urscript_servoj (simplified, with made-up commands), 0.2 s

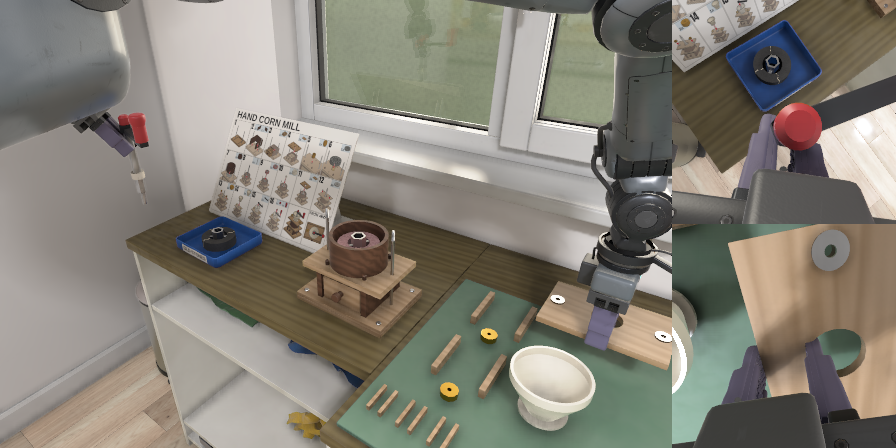R joints 71 76 -118 69 -44 11 19, 331 -656 872, 0 0 -100, 94 -34 0, 34. L joints 77 71 -98 115 -42 3 64, 453 239 1044, 23 -52 -82, -91 -42 0, 15. Torso joints 640. Base. Camera -299 -462 1366, 83 28 -49, 30 -95 -3
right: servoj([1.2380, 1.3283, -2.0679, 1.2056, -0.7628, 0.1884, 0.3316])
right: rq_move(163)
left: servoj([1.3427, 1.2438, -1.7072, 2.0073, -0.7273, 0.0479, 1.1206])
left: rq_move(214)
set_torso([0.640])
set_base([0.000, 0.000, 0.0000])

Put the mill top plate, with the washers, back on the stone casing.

right: servoj([1.3129, 1.3955, -2.0344, 1.2802, -0.8637, 0.1484, 0.3021])
right: rq_move(253)
left: servoj([1.3432, 1.2456, -1.7062, 2.0077, -0.7267, 0.0512, 1.1210])
left: rq_move(255)
set_base([0.000, 0.000, -0.0001])
